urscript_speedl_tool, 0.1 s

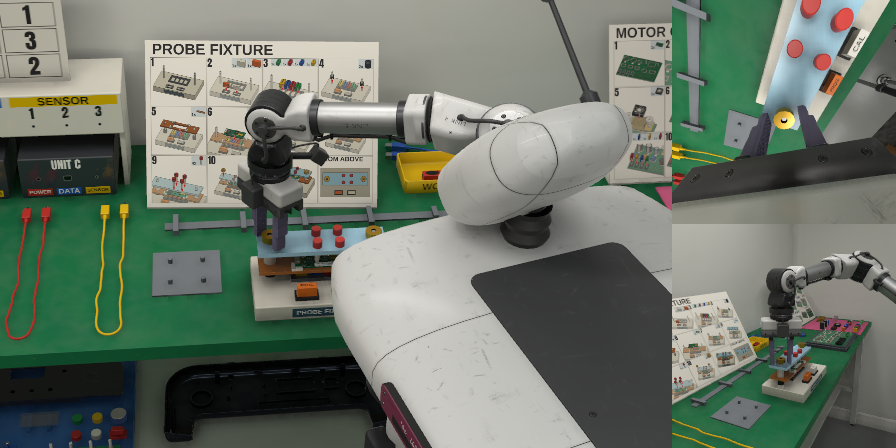R -73 1094 1443, -1 100 0, 64 1 -76, 39. Camera 1205, 2 60 80, 100 -3 0

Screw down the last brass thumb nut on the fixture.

speedl(in_tool([0.000, 0.000, 0.000, -0.01, -0.01, -1.17]), a=5)
rq_move(166)
